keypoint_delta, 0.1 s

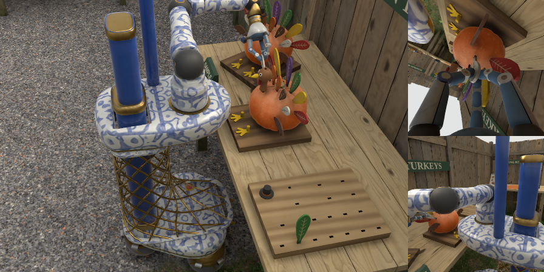R 250 1003 1571, 16 61 -77, 98 -1 20, 1, tips 0 -10 145, 5 6 143, -6 6 143. Base. Camera 1230, 0 68 73, 100 0 0

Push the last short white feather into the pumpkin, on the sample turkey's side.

R501503495484501497516500504t500523485i479485481m522485481
